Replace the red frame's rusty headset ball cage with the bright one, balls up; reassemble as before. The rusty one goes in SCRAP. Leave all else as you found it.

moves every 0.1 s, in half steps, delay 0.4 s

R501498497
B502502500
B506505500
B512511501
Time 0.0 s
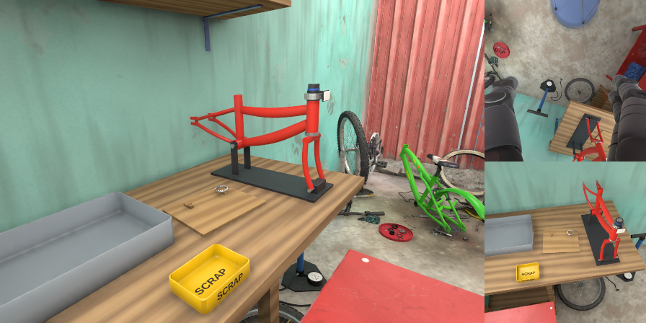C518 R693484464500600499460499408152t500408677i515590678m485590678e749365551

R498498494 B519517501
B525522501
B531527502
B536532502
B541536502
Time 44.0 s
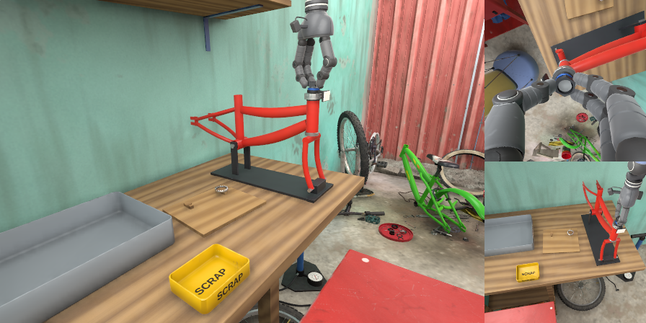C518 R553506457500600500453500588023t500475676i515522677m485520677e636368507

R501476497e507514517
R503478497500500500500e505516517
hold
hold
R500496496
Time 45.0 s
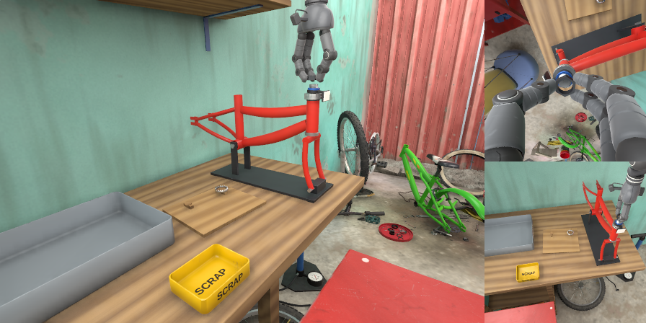C518 R553502458500600500453500588023t500475676i515522677m485520677e638370510

R422506425502534499500
R407516411502538499500
R402520409501542502500
R403532422499544503500
R406550438499544503500
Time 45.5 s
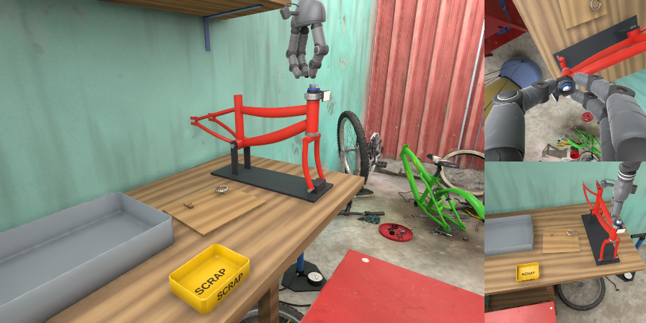C518 R545499450500600499464501593023t500476676i515522677m485520677e632373508

R407572457502544504500e411568445
R411586471502544504500e418576452
R414594478500542504500e423588457
R417598484500542504500
R416600486502542504500
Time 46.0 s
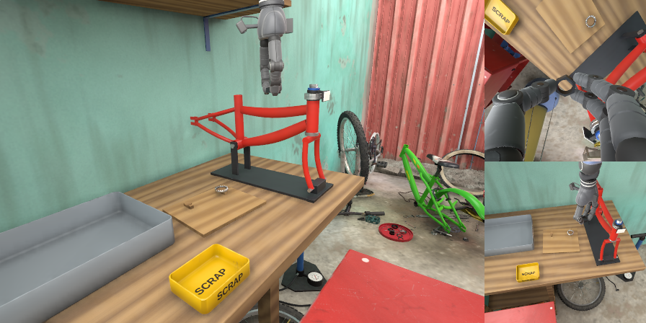C518 R518509431501600500503500600023t500476676i515522677m485520677e605383490

R416598486501542502500
R415598484501542502500
R415598484502542504500
R417598490502540506500
R419598500502536504500
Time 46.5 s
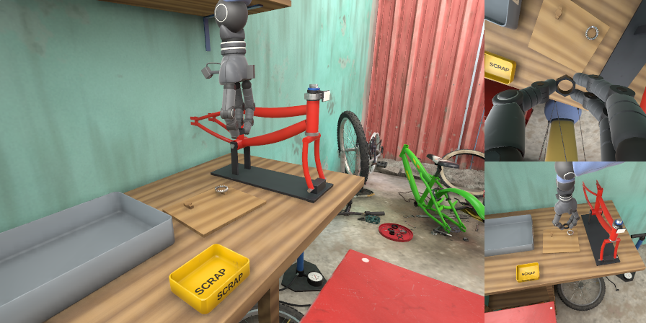C518 R495535426501600500541500591023t500476676i515522677m485520677e585405477

R425592519502522504500
R435584532
R450566537
R467546530e487572460
R484520518e493550479
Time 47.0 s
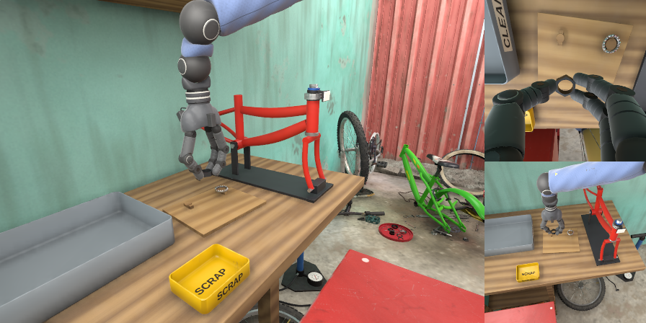C518 R472562424502600499570499571023t500476676i515522677m485520677e570432459

hold
R501496502
hold
R500500500
R487514506
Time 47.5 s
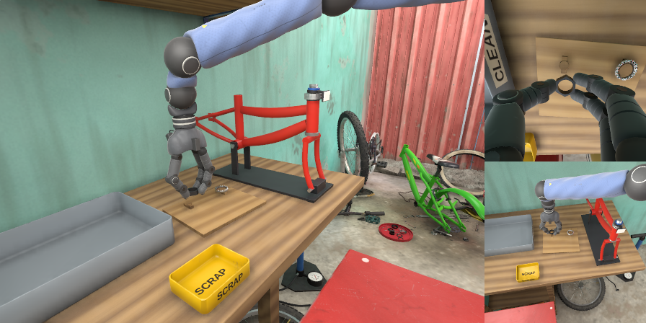C518 R462575431501600499571500571023t500476676i515522677m485520677e565451448

R474528511
R477534508
R486532504
R496518502
hold
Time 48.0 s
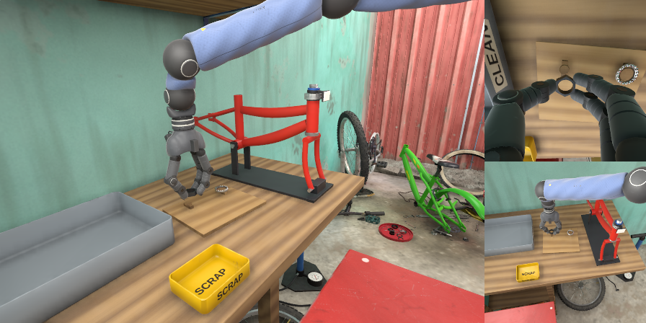C518 R460578432500600500571500571023t500476676i515522677m485520677e565453446

hold
hold
R504498498
hold
R504500498
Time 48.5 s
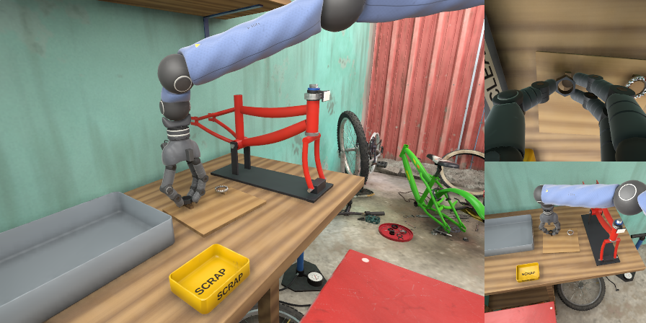C518 R457583434500600500571500571023t500476676i515522677m485520677e563461438

R506502498
R506504498
R506504499
R504504498
R504504498
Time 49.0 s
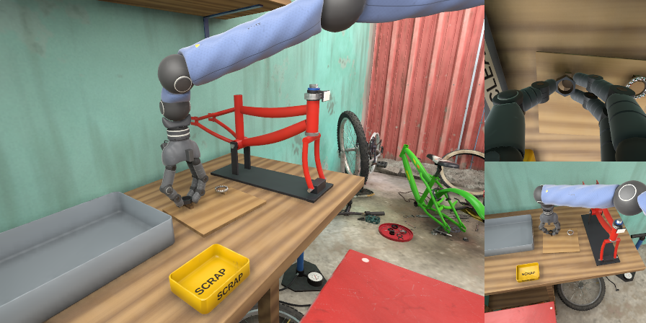C518 R457584434500600500571500571023t500476676i515522677m485520677e563461438

R506506498
R506496498
hold
hold
hold
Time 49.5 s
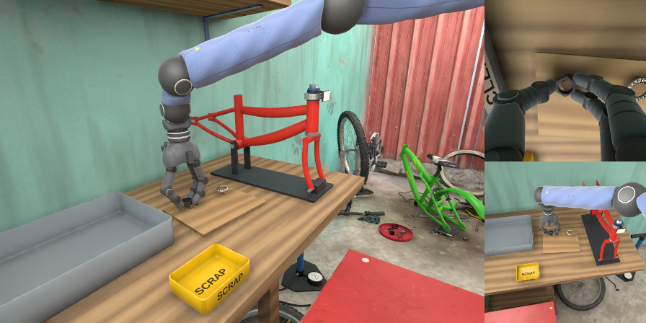C518 R457585434500600500571500571023t500476676i515522677m485520677e563463437

hold
hold
Rt500511496i500491497m500493497
Rt500501500i500499500m500499500
Rt500499500i500501500m500501500
Rt500497500i500502500m500502500
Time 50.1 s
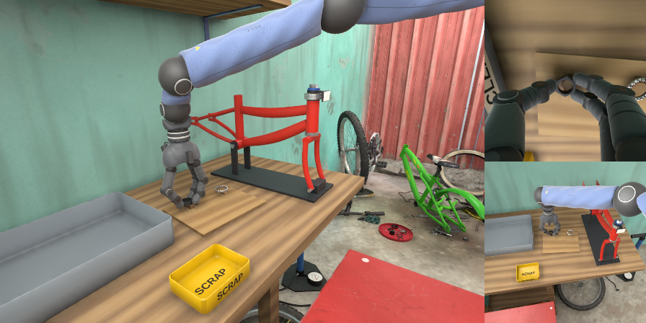C518 R457585434500600500571500571023t500476676i515522677m485520677e563463437

Rt500497500i500503500m500504500
Rt500494500i500507500m500509500
Rt500494500i500507500m500509501
Rt500496500
hold
hold
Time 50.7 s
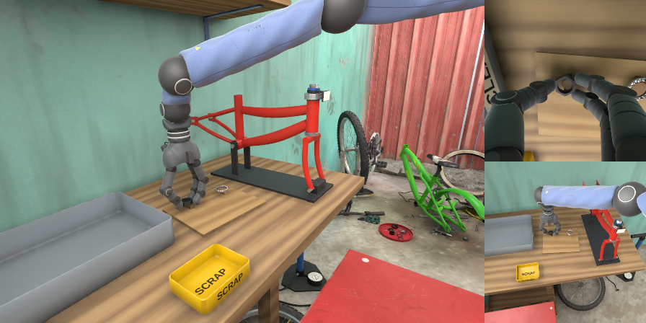C518 R457585434500600500571500571029t500472676i515525678m485522677e563462437

R506486499m500501500
R506460499
R520442496
R545436489e513446571
R569438483
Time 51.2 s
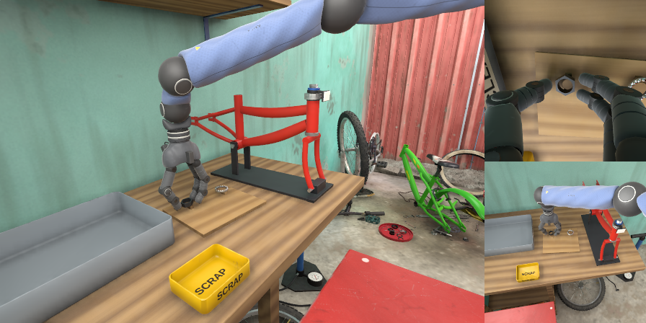C518 R457585434500600500571500571042t500467676i515532678m485531678e563462437

R584440477
R593446473
R592450471
R586456472
R561470480
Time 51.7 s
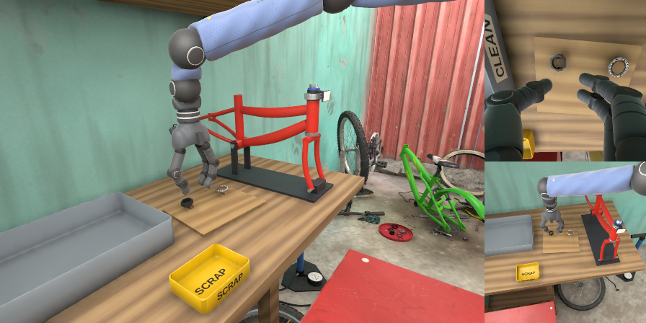C518 R465572432499600501571500571043t500467676i515532678m485532678e567448455

R526486491
hold
hold
hold
hold
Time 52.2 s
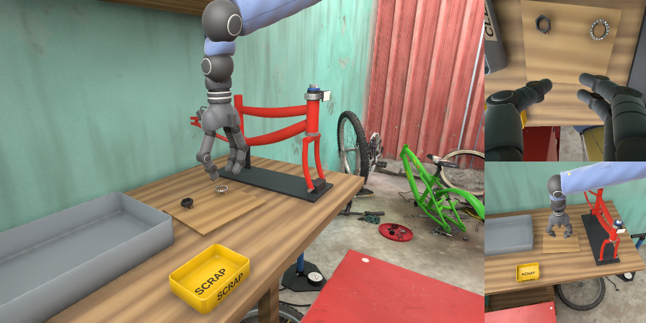C518 R486559425499600500571500571043t500467676i515532678m485532678e575435474

hold
R504498498
hold
R502498499
hold
